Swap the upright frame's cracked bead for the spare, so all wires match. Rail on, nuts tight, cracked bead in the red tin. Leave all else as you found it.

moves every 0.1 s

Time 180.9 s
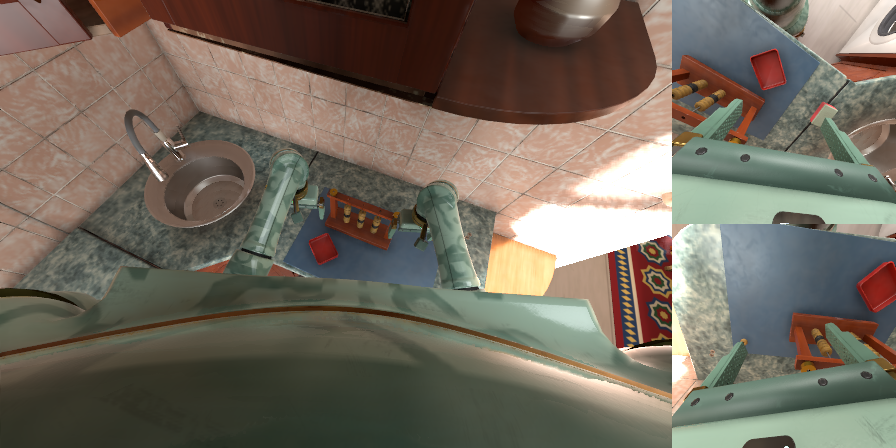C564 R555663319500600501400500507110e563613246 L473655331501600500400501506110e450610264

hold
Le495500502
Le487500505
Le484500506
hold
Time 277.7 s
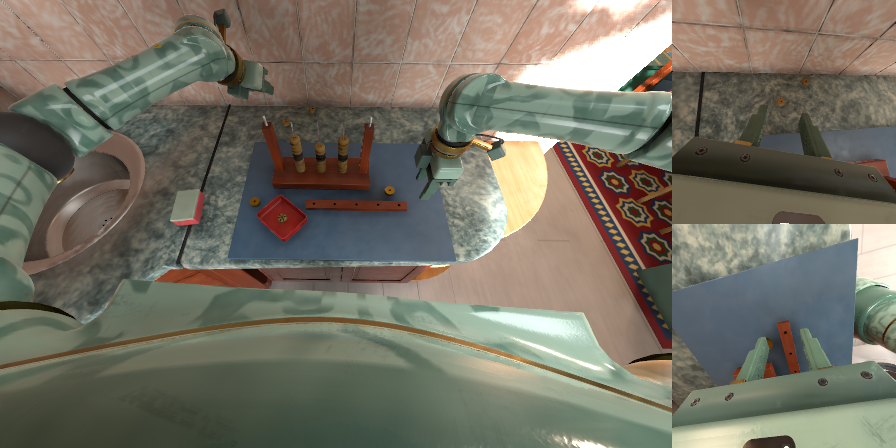C564 R549614330500600500500500400045e609545291 L449598396517574565597500475044e396557302

R487499503500496500500 L477499486500496500500 B504504477
R487499503500496500500 L476500486500495500500 B504504476
R486500503500495500500 L477500487500495500500 B504504476
R487500503500495500500 L478500486500496500500 B505504476
R487499502500495500500 L479499485500496500500 B505504477
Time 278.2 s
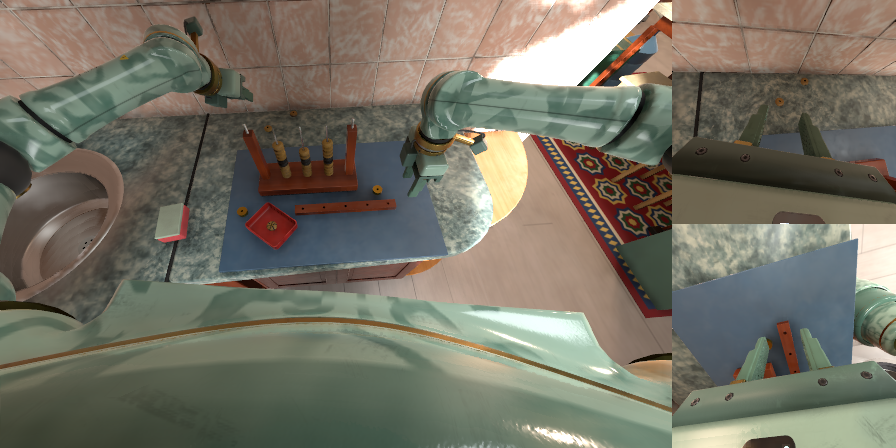C564 R543614331500600500508500400045e604546295 L438598389512574566598500482044e386556296

R487499502500496500500 L479499486500495500500 B504505477
R488499502500496500500 L479500486500495500500 B503504478
R488499501501496500500 L480500485500496500500 B504504478
R489500501501496500500 L482500485500496500500 B504504479
R489500502500496500500 L483500487499496500500 B503504480
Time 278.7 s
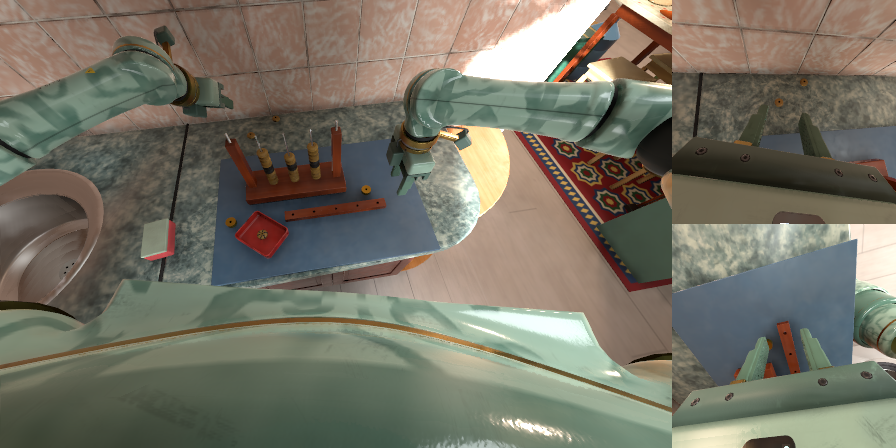C564 R535614333500600500517500401045e598546299 L425598381506574567600500491044e377554286

R489500501500496500500 L483500487499497500500 B503503482
R490499500500497500500 L485499487500497500500 B503503483
R492499500500497500500 L487500488500497500500 B503503484
R492499500500497500500 L488500489500497500500 B503502485
R492500500500498501500 L489499490500497500500 B502502487
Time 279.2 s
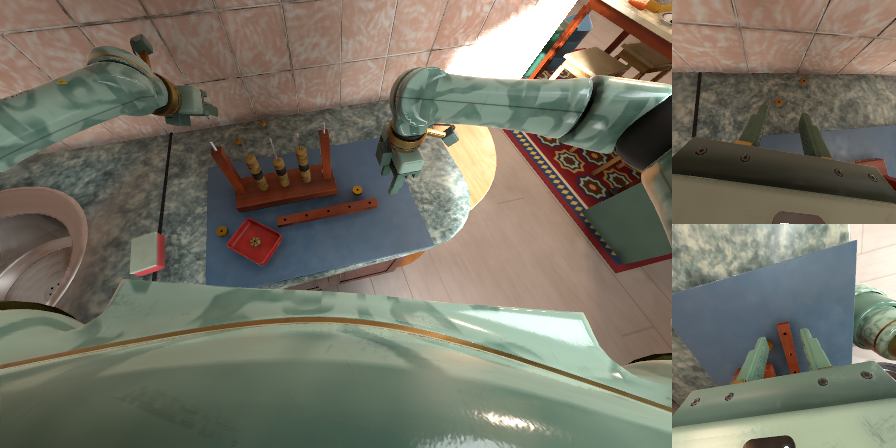C564 R530614333500600500523500403045e594547301 L417598374502574567600500497044e372552279

R494500500500498501500 L491499491 B502502489
R495499499500498500500 L493499492500499500500 B502502490
R496499500500498500500 L493500494500498500500 B501501492
R497500500 L495500496 B501501494
R498500499 L497499496 B501501496
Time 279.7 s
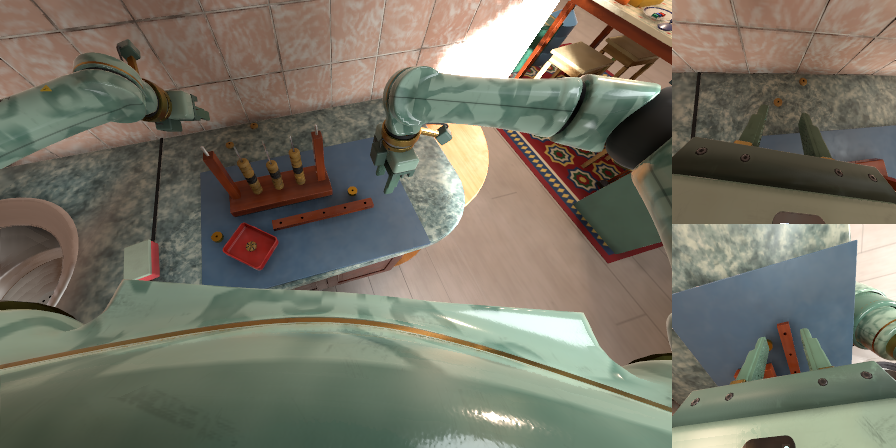C564 R527614333500600500526500403045e592547302 L413598370500574567600500501044e370550275

hold
hold
hold
hold
hold
R500499500 L500499499
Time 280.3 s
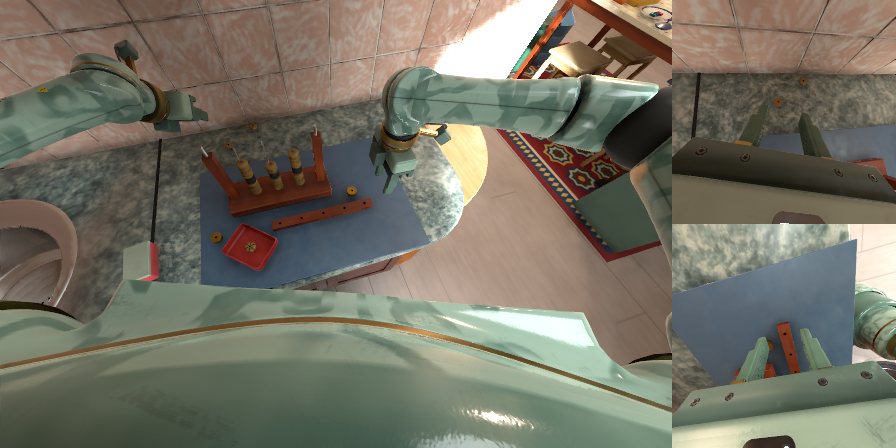C564 R527614333500600500526500403045e592547302 L413598370500574567600500501044e370550275

Re501502501 Le499503500
Re502503502 L500498500e499506500
R500499499e502504503 Le498508501
Re502504503 Le498509501
Re503505504 Le498511500
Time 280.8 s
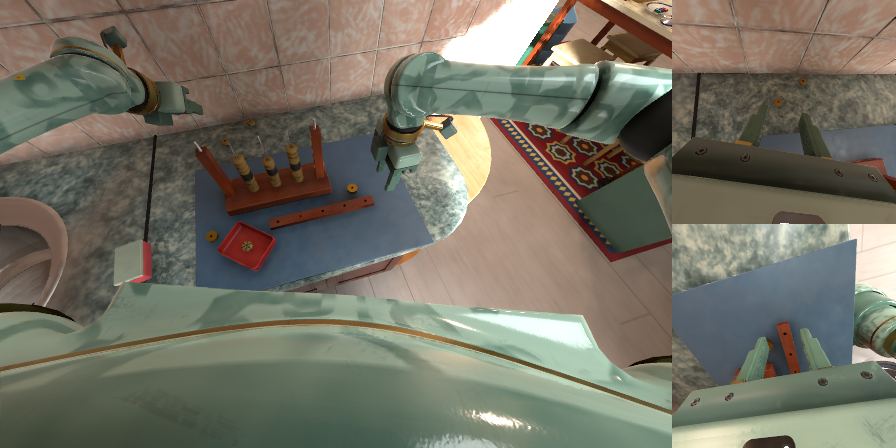C564 R527608332500600500526500403045e592543302 L413592368500574567600500501044e369548274

R500498500e503506504 Le498512501
Re503507504 L500499499e498513501
Re502506504 Le498513501
Re502506504 Le498512502
Re502506504 Le498513502
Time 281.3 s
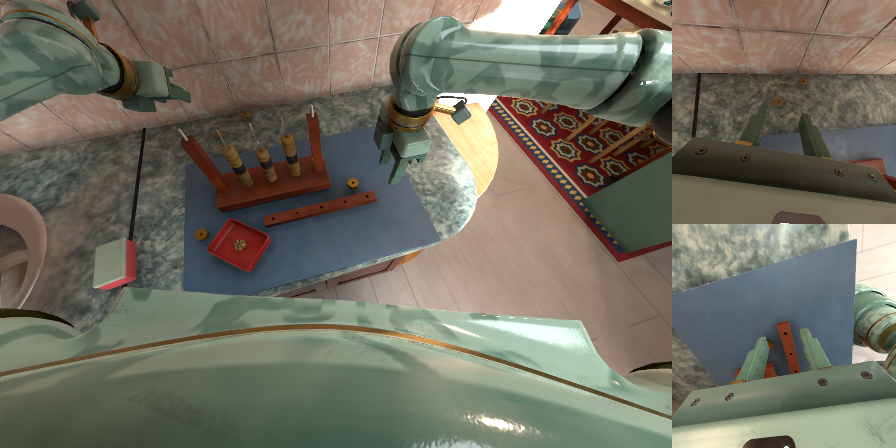C564 R527597329500600500526500403045e594536301 L412582365500574567600500501044e367544271

Re502506504 Le498513502
Re502506504 Le498513503
Re502507505 Le499515503
Re502507504 L501500499e499515503
Re501506504 Le499513503
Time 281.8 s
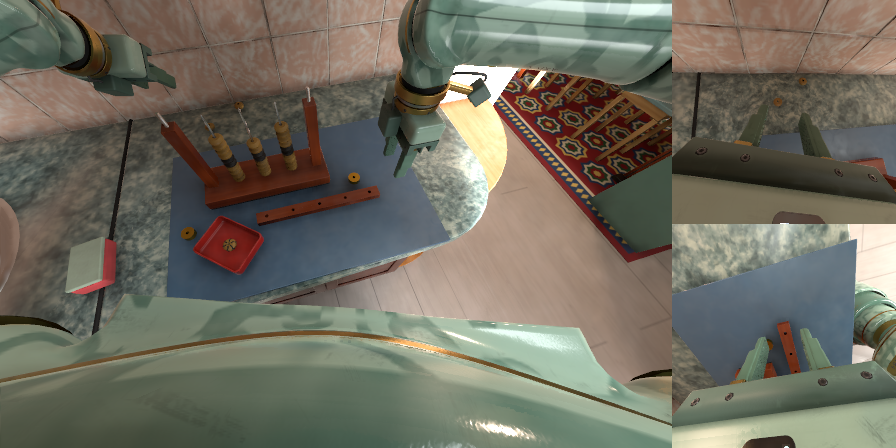C564 R526587325500600500526500403045e595529299 L412571361500574567600500501044e366541269

R500500499e501506504 Le499513504
Re501505503 Le499511503
R500500500e500503502 L500501500e500507502
R500500500e500502501 Le500504501
L500500499
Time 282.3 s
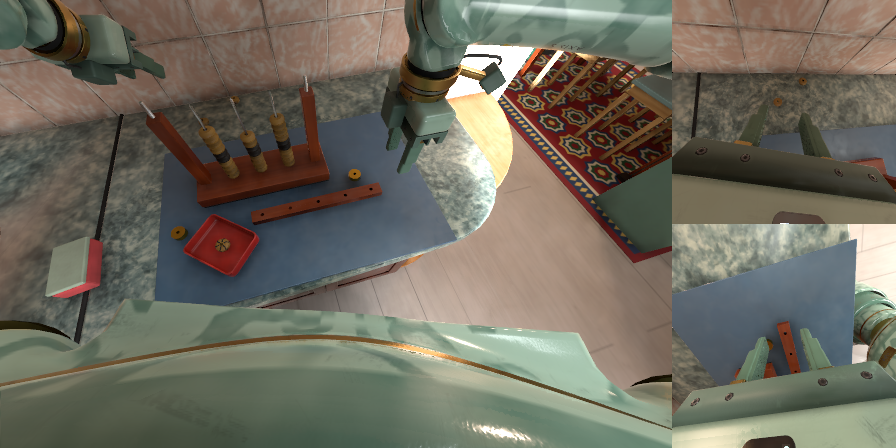C564 R526581322500600500526500403045e595526298 L412566359500574567600500501044e366540268

hold
hold
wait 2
L500505502
L500511505
L499520510
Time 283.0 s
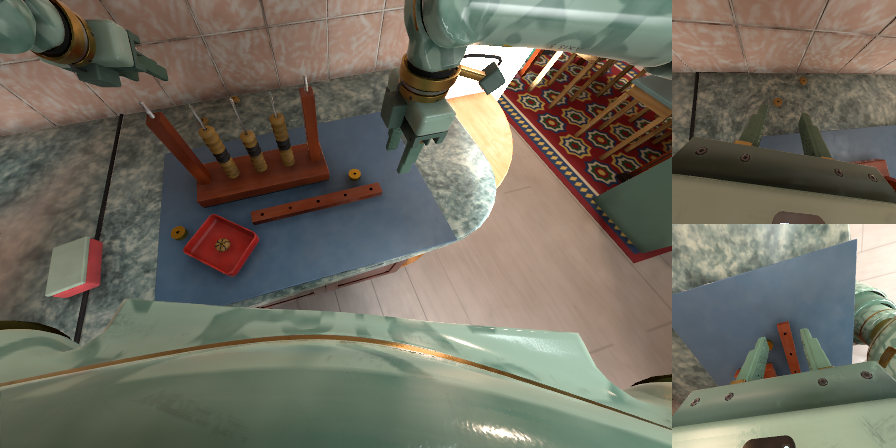C564 R526582322500600500526500403045e595526298 L412568360500574567600500501044e366541269

L498528515500501500500
L498537520
L498543523
L498542522500501500500
L498536519
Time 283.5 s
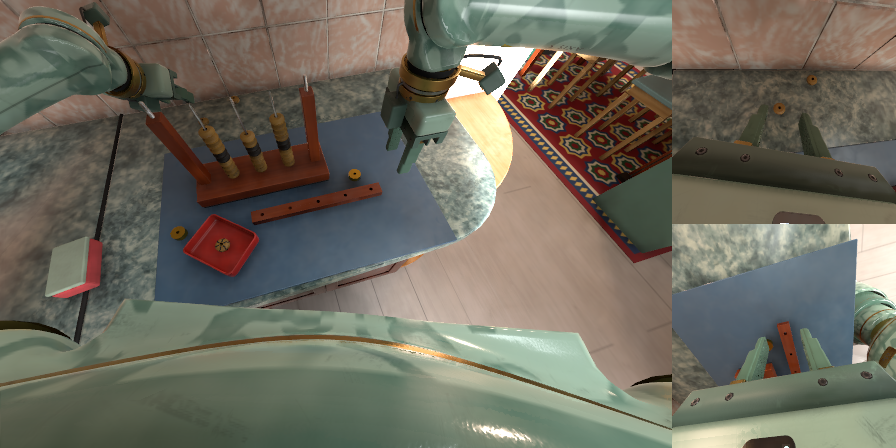C564 R526582322500600500526500403045e595526298 L411586370501575567600500500044e370549274

L498527513
L499517508
L500508504
hold
hold
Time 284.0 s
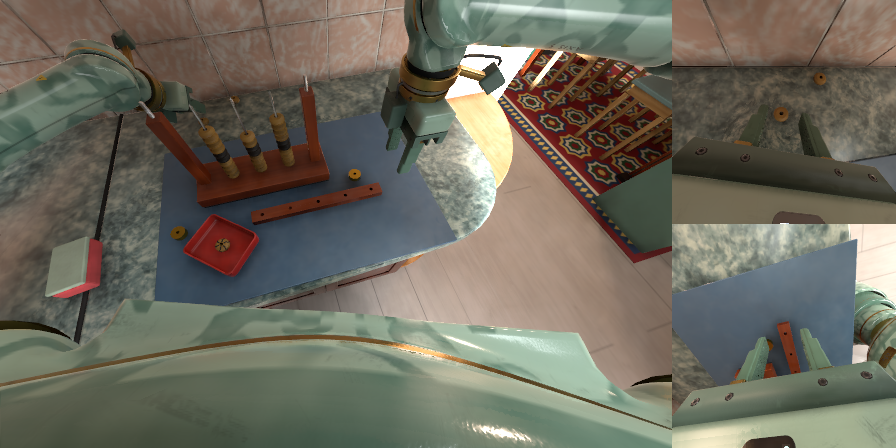C564 R526582322500600500526500403045e595526298 L410597375501575567600500499044e372553277

hold
hold
L500503502500500500494
L500507505
L501512508
L501517509
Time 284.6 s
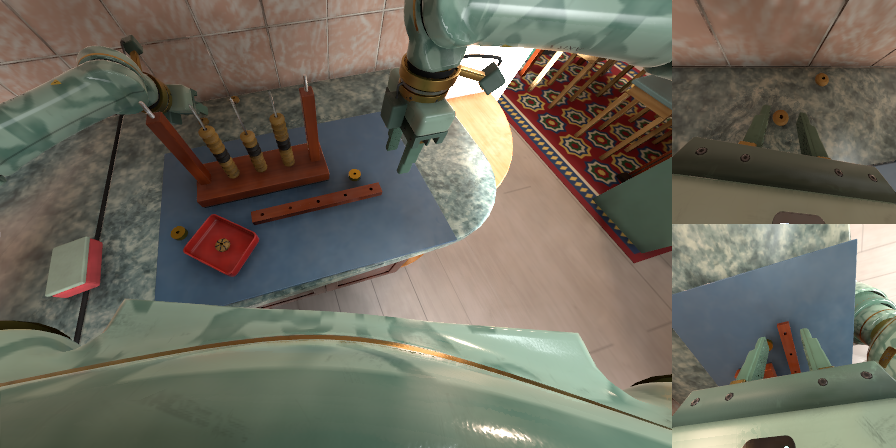C564 R526582322500600500526500403045e595526298 L411601378501575567600499499038e374555278

L500517508
L500515505
L499511502
L500507500
hold
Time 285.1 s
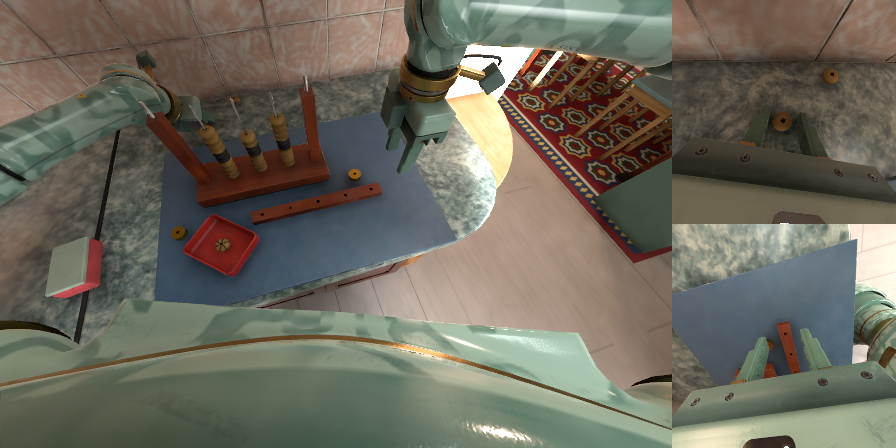C564 R526582322500600500526500403045e595526298 L411608380501575567600499499038e376558280

hold
L500500499501500501484
hold
L500499500500500500500
L500499500500500500494
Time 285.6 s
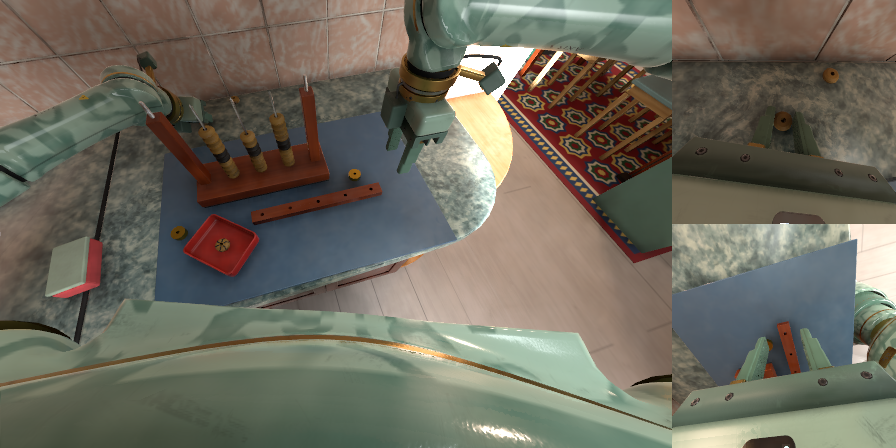C564 R526582322500600500526500403045e595526298 L410608380501574567600500499026e376558280

hold
hold
L500496499
L500493499
L501486499
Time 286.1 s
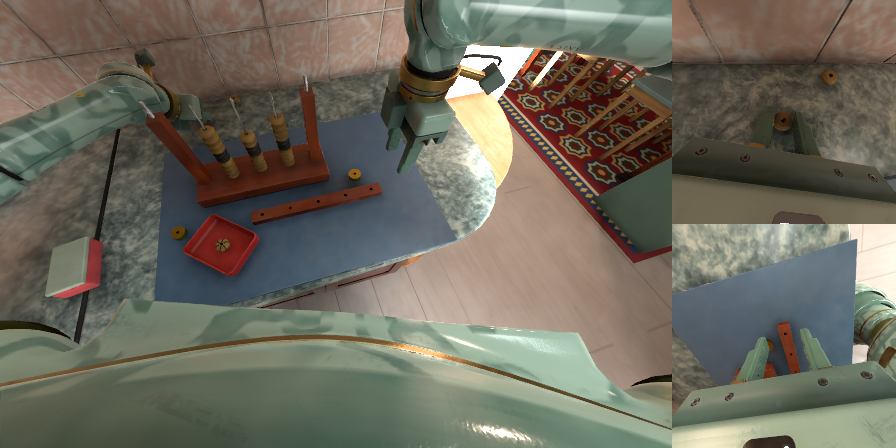C564 R526582322500600500526500403045e595526298 L410606380500574567600500499025e376558280

L502479498
L504471496
L506464494
L508459491
L511457488499500499500
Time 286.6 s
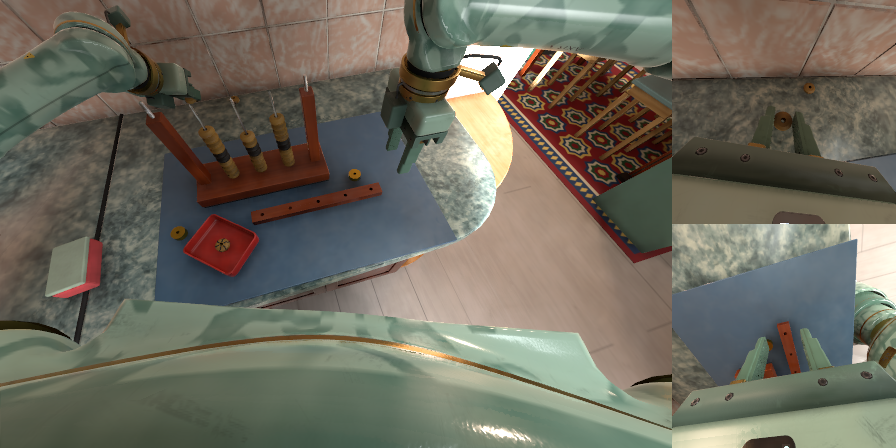C564 R526582322500600500526500403045e595526298 L414587377500574567600500499025e374552279

L513456487
L514455486
L516458483500498500500
L519463480500496500500e501484506
L523469476500493500500
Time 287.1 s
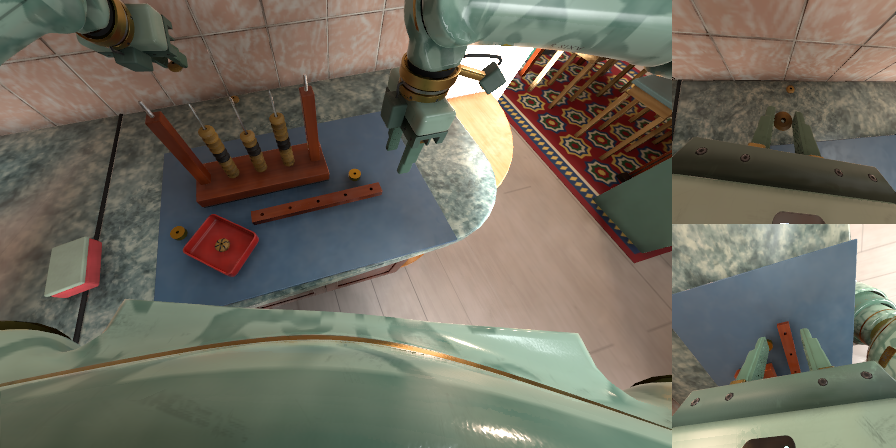C564 R526581322500600500526500403045e595526298 L422565368498574567600500503025e373543281

L526475472499491500500
L528480469499488500500
L531484467500486500500
L533487466500486500500
L534488466499486500500
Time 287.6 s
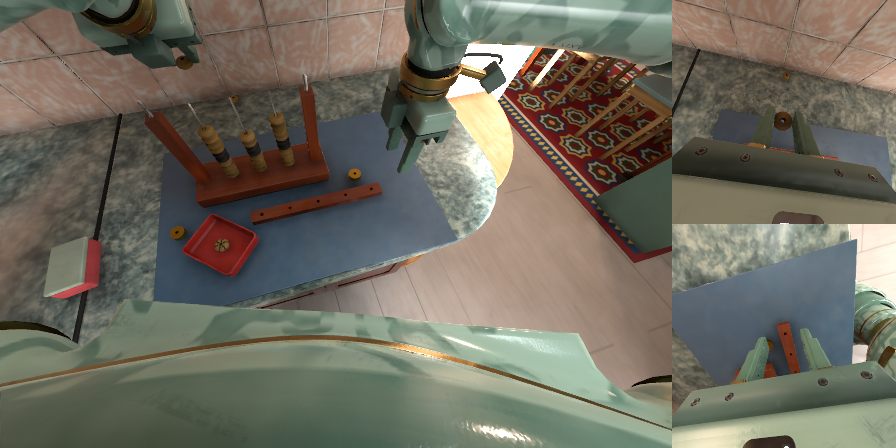C564 R526581322500600500526500403045e595526298 L438555350483574565596500526025e380534290

L535490467499485500500
L536492469499485500500
L534495473500487500500
L529499477500489500500
L521502482499492499500
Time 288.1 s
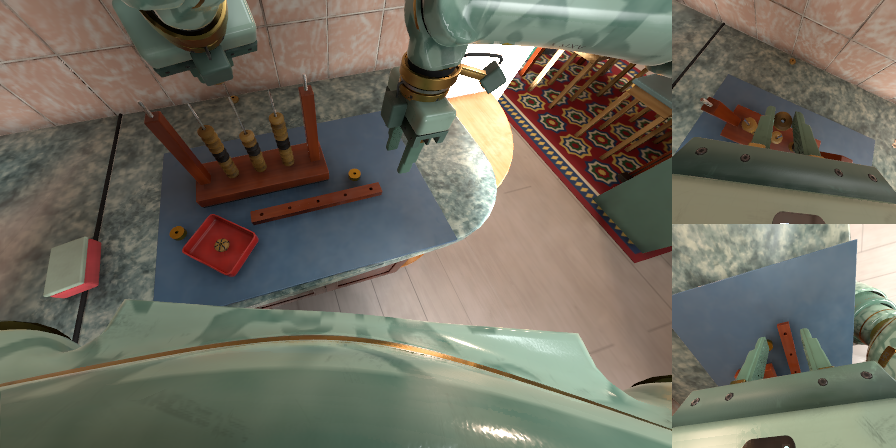C564 R526581322500600500526500403045e595526298 L456553335467574559588500548025e399511301

L514502488499494499500
L507502494
L503503497
L501502499500500500500
hold
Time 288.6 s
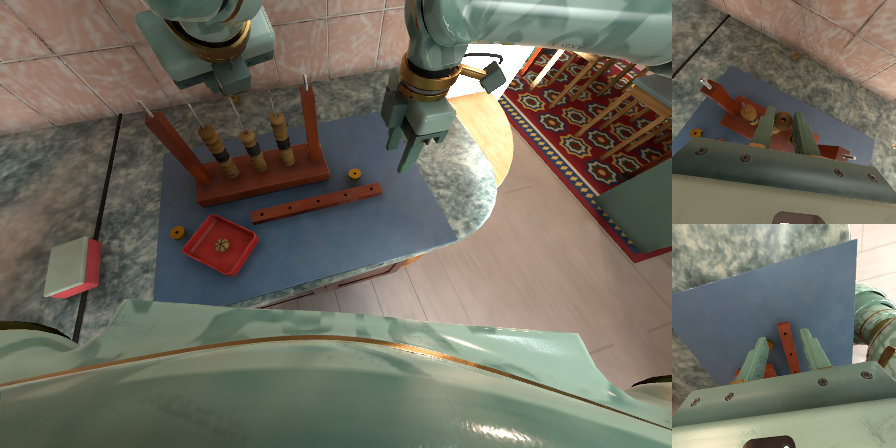C564 R526581322500600500526500403045e595526298 L459554333465574557585500552025e405506302

hold
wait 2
L499501499
L499502499
L499504499
L498506499
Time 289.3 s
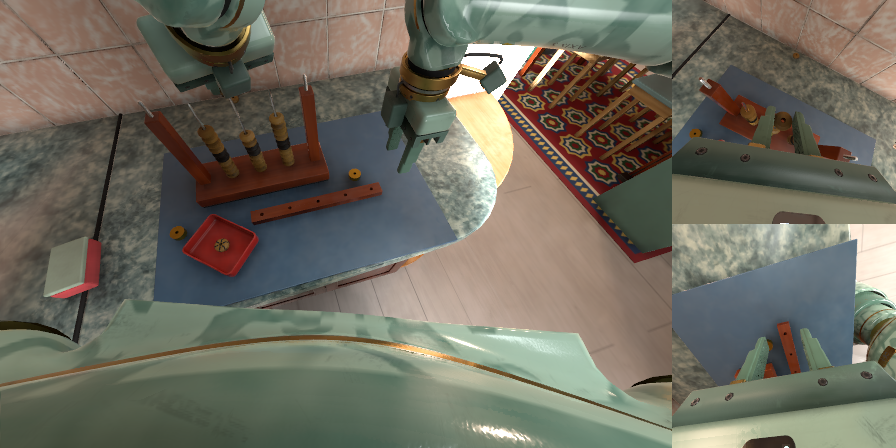C564 R526581322500600500526500403045e595526298 L458555333465574557585500552025e405507302

L498508499
L499511500
L500516500
L501522500
L501525500
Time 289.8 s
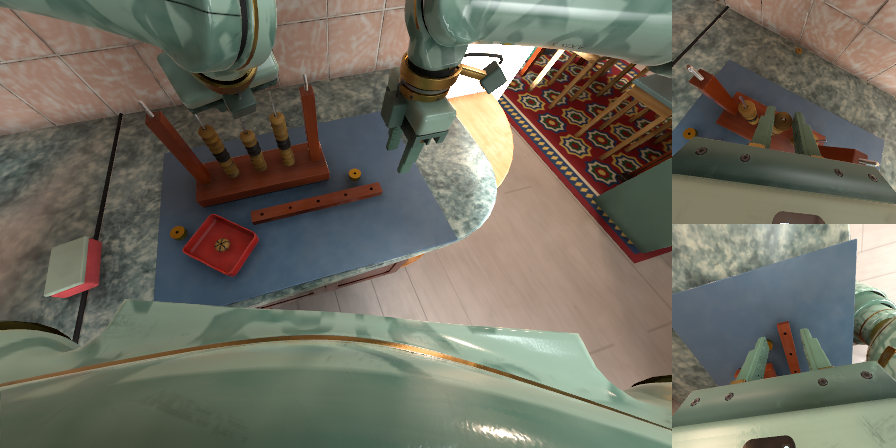C564 R526581322500600500526500403045e595526298 L458563333465574557585500552026e405512304

L501526500
L501522500
L501517500
L501510500
L501505500500500500510
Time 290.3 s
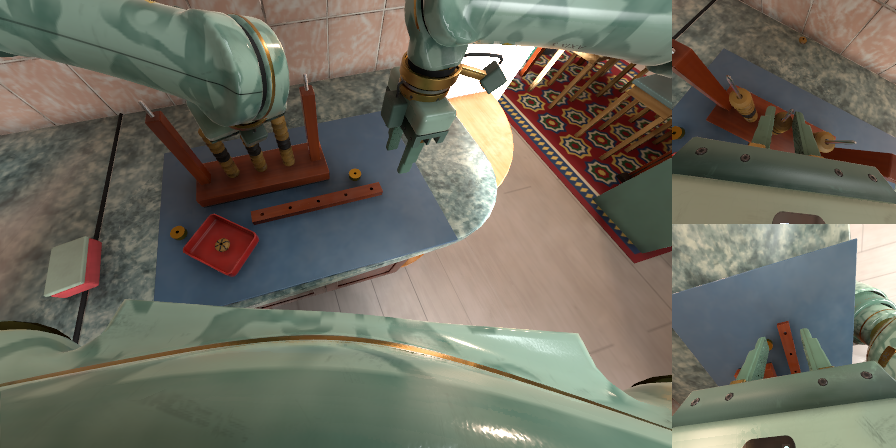C564 R526581322500600500526500403045e595526298 L458573333465574557585500552025e406519307

hold
hold
hold
hold
hold
